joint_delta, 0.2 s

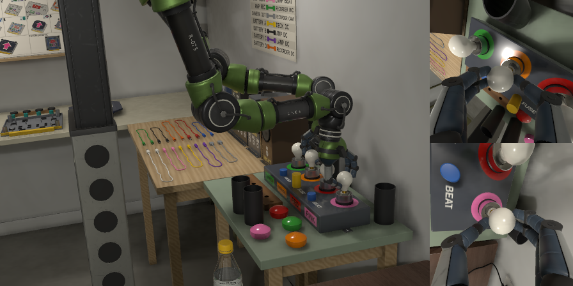R joints -5 9 82 -3 -102 -17, 562 -170 131, 44 17 -88, 82 31 47, 36, tips 0 -27 145, 12 26 146, -12 25 147. L joints -23 28 55 9 -75 131, 567 49 131, -16 44 -88, 30 -83 -47, 35, tips 0 27 145, 12 -25 147, -12 -26 146. Torso joints 815. Base. Camera -149 -1471 713, 24 92 -30, 96 -27 -6

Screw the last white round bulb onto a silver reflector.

R477498500552499755485t500509498i500493498m500494499 L486448579528407155485t500492497i500507498m500506499 B500500500
